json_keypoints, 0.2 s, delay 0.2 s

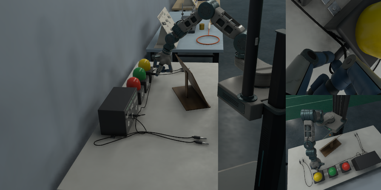R 641 332 54, 29 29 -91, 88 -46 13, 0, tips 0 -10 159, -24 0 99, 0 8 154, -21 0 125. Base. Camera -1146 994 833, 86 -27 -44, -32 -94 -6
{"arm": {"points": [606.6, 296.8, 163.8, 632.7, 336.1, 53.0, 650.2, 326.9, 55.7], "thumb": [0.0, -10.4, 158.7], "index": [-23.6, 0.0, 98.6], "middle": [0.0, 8.0, 153.6], "ring": [-21.2, 0.0, 124.7]}, "base": [0.0, 0.0, 0.000]}

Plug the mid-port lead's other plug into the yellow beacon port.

{"arm": {"points": [606.4, 289.9, 158.7, 633.8, 330.9, 48.8, 651.4, 321.7, 51.6], "thumb": [0.0, 10.2, 146.1], "index": [-23.7, 0.0, 98.8], "middle": [0.0, -5.2, 145.3], "ring": [-20.3, 0.0, 125.0]}, "base": [0.2, 0.0, 0.003]}
